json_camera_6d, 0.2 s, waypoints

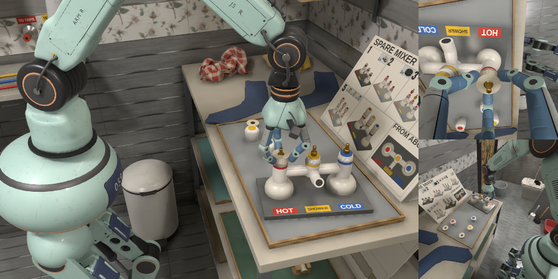R 166 34 866, 5 83 55, -90 -20 39, 34, tips 0 -25 146, 22 13 146, -22 12 146. Base. Camera 645, -6 -84 -54
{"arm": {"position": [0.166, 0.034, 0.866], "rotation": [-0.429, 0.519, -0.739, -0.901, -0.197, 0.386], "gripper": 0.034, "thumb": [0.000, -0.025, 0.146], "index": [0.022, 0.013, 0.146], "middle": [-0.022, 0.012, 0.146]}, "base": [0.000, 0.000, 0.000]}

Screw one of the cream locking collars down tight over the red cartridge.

{"arm": {"position": [0.165, 0.035, 0.866], "rotation": [-0.754, 0.393, -0.527, -0.655, -0.384, 0.651], "gripper": 0.019, "thumb": [0.000, -0.007, 0.138], "index": [-0.001, 0.001, 0.134], "middle": [0.002, 0.000, 0.134]}, "base": [0.000, 0.000, 0.000]}
